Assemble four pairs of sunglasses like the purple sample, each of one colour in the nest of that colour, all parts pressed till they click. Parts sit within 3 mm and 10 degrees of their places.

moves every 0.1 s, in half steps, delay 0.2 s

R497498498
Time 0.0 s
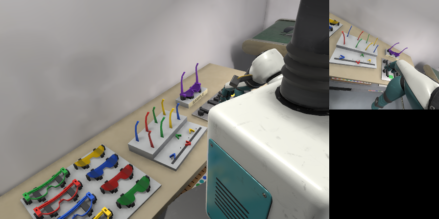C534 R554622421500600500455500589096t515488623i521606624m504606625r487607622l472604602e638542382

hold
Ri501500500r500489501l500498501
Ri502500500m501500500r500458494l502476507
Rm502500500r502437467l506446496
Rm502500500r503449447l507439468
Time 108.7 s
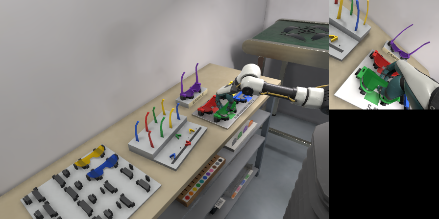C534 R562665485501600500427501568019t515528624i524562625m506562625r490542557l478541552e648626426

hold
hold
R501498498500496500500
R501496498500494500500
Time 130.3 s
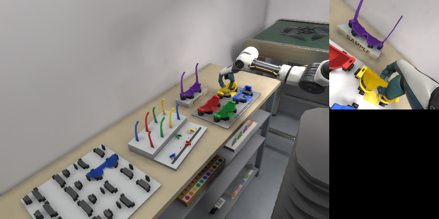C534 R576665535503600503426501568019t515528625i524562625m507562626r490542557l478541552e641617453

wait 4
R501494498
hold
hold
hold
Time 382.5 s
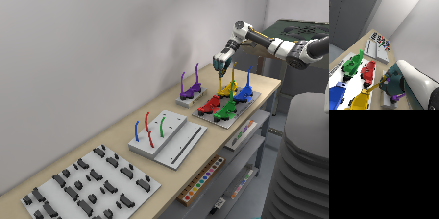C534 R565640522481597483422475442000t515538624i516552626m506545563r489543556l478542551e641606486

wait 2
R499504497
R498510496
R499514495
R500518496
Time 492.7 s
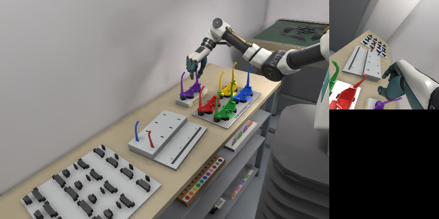C534 R530627499480597485423476442014t515527624i515567626m506544574r490540566l479539560e608606466

hold
hold
B500501501
B503508509
B507521525
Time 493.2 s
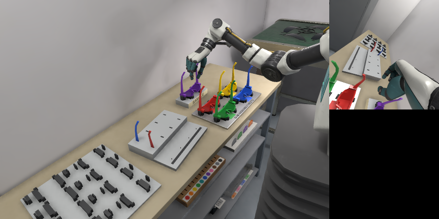C534 R530627499480597485423476442014t515527624i515567626m506544574r490540566l479539560e608607466

B511535542
B515546555
B517552561
B517552562
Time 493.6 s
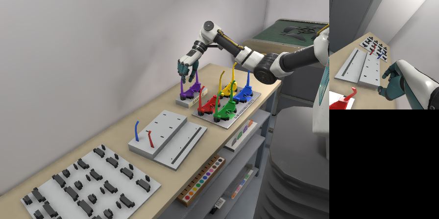C534 R515627488481597484427475436014t515527624i515567626m506544574r490540566l479539560e593607460

B515548557
B512538546
B508526532
B503511515
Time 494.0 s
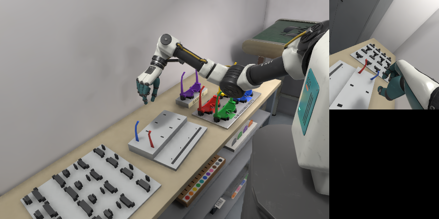C534 R474627451485597481440476424014t515527624i515567626m506544574r490540566l479539560e559607440

hold
hold
hold
hold
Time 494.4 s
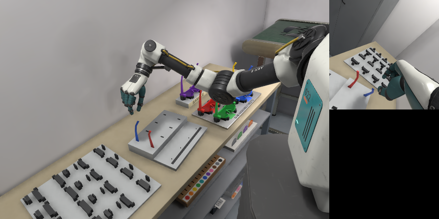C534 R465627439486597480445476420014t515527624i515567626m506544574r490540566l479539560e550607433

hold
hold
hold
hold
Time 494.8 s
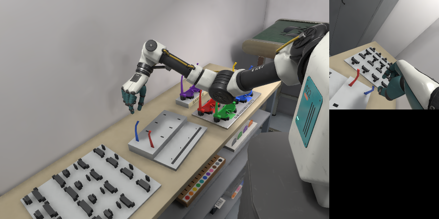C534 R465627440486597480444476421014t515527624i515567626m506544574r490540566l479539560e549607432

hold
R503524495
R503550490500498500500
R501558491
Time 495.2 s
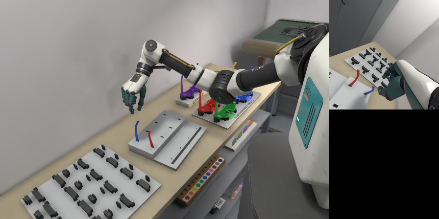C534 R465627440486597480444476421014t515527624i515567626m506544574r490540566l479539560e549607433

R498554496
R491550499
R488546500
R488540500
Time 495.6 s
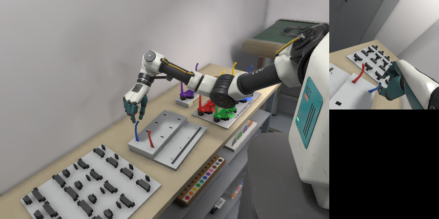C534 R465640439486597480445475420014t515527624i515567626m506544574r490540566l479539560e549610430

R489536498
R494520499
hold
hold
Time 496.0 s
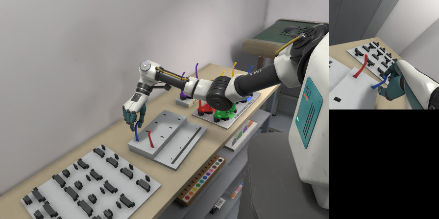C534 R462650440486597479445475420014t515527624i515567626m506544574r490540566l479539560e545609427

hold
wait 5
R503494499
hold
hold
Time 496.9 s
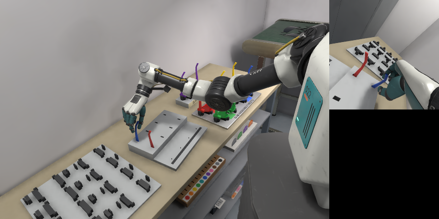C534 R462651440486597480445475420014t515527624i515567626m506544574r490540566l479539560e545609426

hold
R499496495t500504500i500494500
hold
R499496495t500504500i500494500
Rt500504500i501494500
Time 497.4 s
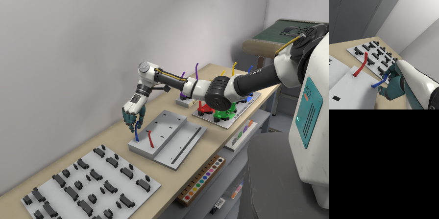C534 R461650440486597480445475420010t515529624i515564626m506544574r490540566l479539560e544609427

Ri501494500
Rt500504500i501494500
Rt500504500i500494500
Rt500504500i500495499
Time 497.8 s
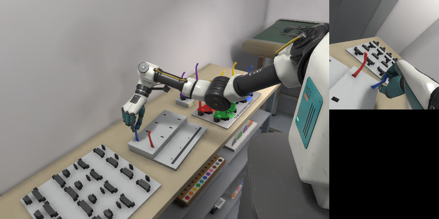C534 R461650439486597480445475420002t515533624i516557626m506544574r490540566l479539560e544609426

Rt500504500
Rt500504500
Rt501503499i501495499r500500499
Rt501507497i502490497m500500497r500500497l500501498
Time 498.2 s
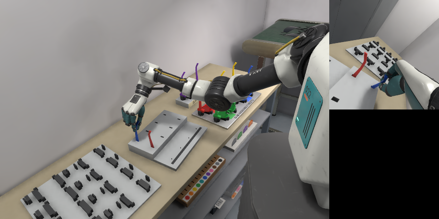C534 R461650439486597480445475420000t515537625i516553626m506544574r490540566l479539560e544609426

Ri502489496l501500497
R502492497t501508497i502489496m500500497r500500497l501501497
R503478499m500500497r500500497l501501497
R503460499t500509498i501491497m500500497r500500497
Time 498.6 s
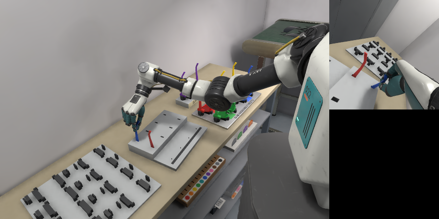C534 R461650439486597480445475420000t515537624i517551626m506544571r490540564l479539557e544609426

R504448498m500500497r500500497l500500498
R502442497m500500497r500500497l500500498
R500420496
R502396497t502509497m500500497r500501497l500501498
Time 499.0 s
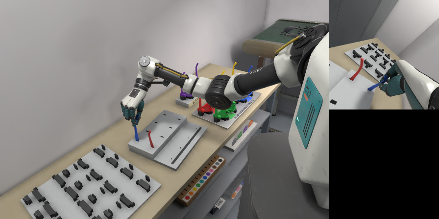C534 R461642440486597480445476420000t515537624i517551626m506544568r490540560l479540554e545609428

R507376500
R519372504500498500500
R546388513498496499500m500501498r500501499l500501499
R577416523499494497500
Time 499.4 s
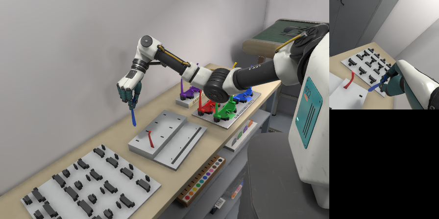C534 R462620440486597480445476420000t515537624i517552626m506544565r490541557l479541552e544604432

R603454531499492497500
R614480535497492498500r499501499
R595494528497494498500
R566496518498494499500
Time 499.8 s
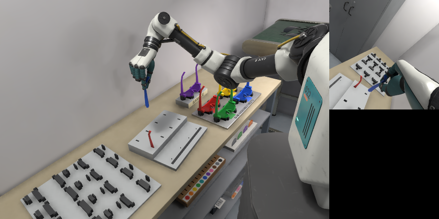C534 R480605446488597480449476417000t515537624i517552626m506545563r490542557l478542551e556598443

R533498508
R509498501
R499498497499500497500
hold
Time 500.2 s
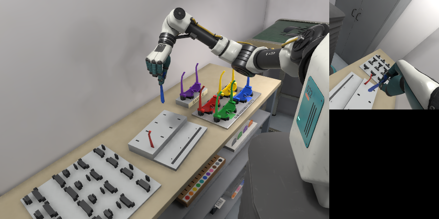C534 R492604450489597478451476416000t515537624i517552626m506545563r490542556l478542551e573592452

R501498498
hold
hold
B499499499
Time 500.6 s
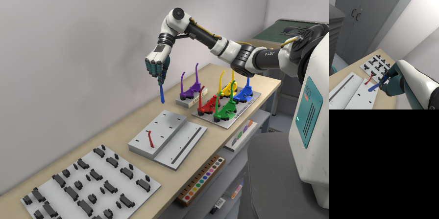C534 R491605450490597478451476416000t515537624i517552626m506545563r490542556l478542551e573592452

B497496496
B494491491
B490485487
B487480483
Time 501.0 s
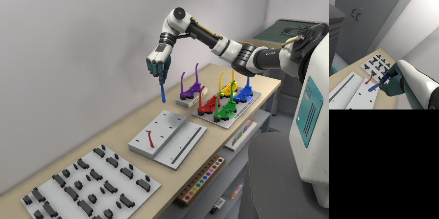C534 R493605451490597478450476417000t515537624i517552626m506545563r490542556l478542551e574592453

B484477479
B482474475
B480471473
B478468470
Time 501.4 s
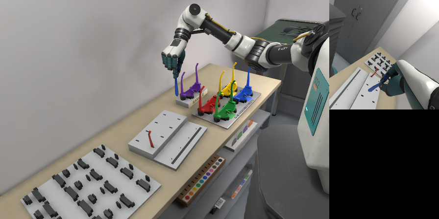C534 R509605464489597479445476420000t515537624i517552626m506545563r490542556l478542551e588592460

B477467469
B476466469
B476466469
B477468470
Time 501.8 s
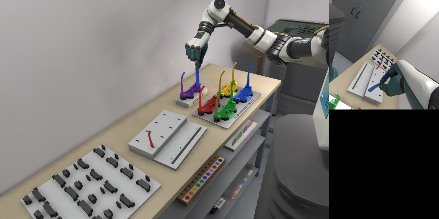C534 R534605481487597480438476425000t515537624i517552626m506545563r490542556l478542551e611592469

B478469471
B480471472
B483474476
B485477479
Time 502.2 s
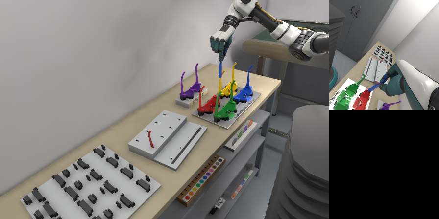C534 R561605496485597481432476431000t515537624i517552626m506545563r490542556l478542551e637592477

B487482483
B490487487
B494491492
B498496496
